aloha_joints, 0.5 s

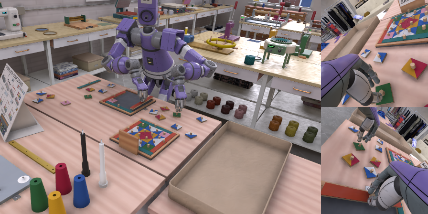R joints 86 -2 -64 84 47 -73 9, 488 197 54, 0 0 -100, 47 88 0, 5, tips 15 36 124, 24 55 125, 6 57 125, -10 41 65. L joints 36 68 -8 116 36 -84 67, 471 429 52, 0 1 -100, -76 -65 -1, 20, tips 15 -30 125, 24 -65 126, 6 -65 125, -10 -40 66. Torso joints 403. Base. Camera 1781 924 777, -81 -37 -46, -45 89 7
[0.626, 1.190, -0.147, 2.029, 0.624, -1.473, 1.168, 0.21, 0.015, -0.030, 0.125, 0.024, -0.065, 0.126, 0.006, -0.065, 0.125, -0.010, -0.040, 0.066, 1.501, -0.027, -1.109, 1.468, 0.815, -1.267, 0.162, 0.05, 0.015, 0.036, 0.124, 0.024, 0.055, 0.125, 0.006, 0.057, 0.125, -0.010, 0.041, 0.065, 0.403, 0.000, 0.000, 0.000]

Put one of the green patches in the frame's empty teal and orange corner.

[0.593, 1.158, -0.170, 2.000, 0.570, -1.424, 1.177, 0.00, 0.015, -0.040, 0.125, 0.024, -0.053, 0.126, 0.006, -0.054, 0.126, -0.010, -0.040, 0.066, 1.484, -0.027, -1.134, 1.468, 0.778, -1.250, 0.166, 0.03, 0.016, 0.037, 0.124, 0.023, 0.054, 0.125, 0.006, 0.057, 0.125, -0.010, 0.041, 0.064, 0.403, 0.000, 0.000, 0.000]
